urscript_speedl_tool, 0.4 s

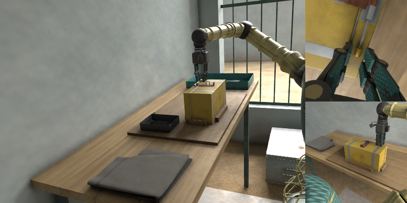R 245 335 1508, 0 100 -1, -89 0 46, 25. Base. Camera 529, -3 28 96, 100 10 0

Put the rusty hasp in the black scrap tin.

speedl(in_tool([0.001, 0.000, -0.031, 0.00, 0.00, 0.00]), a=5)
rq_move(200)
set_base([0.000, 0.000, 0.000])
